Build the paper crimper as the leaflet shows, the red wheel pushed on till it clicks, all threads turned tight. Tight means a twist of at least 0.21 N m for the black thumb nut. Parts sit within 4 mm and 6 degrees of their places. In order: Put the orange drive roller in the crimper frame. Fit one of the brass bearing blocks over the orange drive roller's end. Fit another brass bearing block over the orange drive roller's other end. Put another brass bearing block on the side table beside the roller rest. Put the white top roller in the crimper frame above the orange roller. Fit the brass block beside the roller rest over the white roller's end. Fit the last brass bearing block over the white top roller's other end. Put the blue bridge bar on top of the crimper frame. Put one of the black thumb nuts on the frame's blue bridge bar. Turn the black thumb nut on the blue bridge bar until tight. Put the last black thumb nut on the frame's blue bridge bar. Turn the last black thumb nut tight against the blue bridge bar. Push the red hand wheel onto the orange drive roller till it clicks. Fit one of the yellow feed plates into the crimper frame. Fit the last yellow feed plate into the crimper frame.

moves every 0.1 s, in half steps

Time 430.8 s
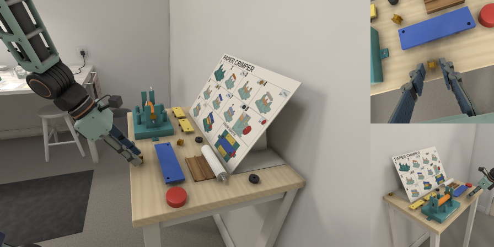C529 R463591363552584513526499403034e418449322

R500508500
hold
hold
R500500500500500500478
hold
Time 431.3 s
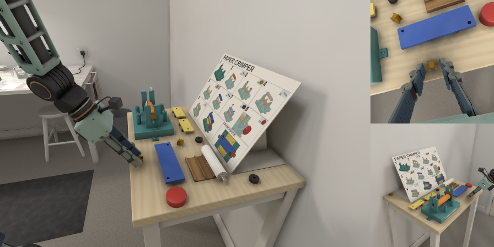C529 R463591363552584513526499403034e419450323

hold
hold
hold
hold
R500500500500500500494
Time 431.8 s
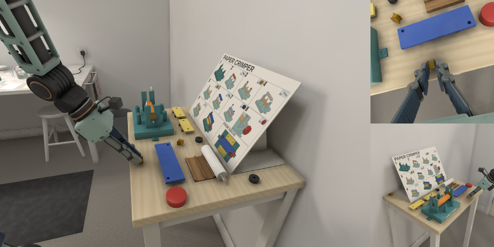C529 R463591363552584513526499403016e419450323

hold
hold
hold
hold
R497476503
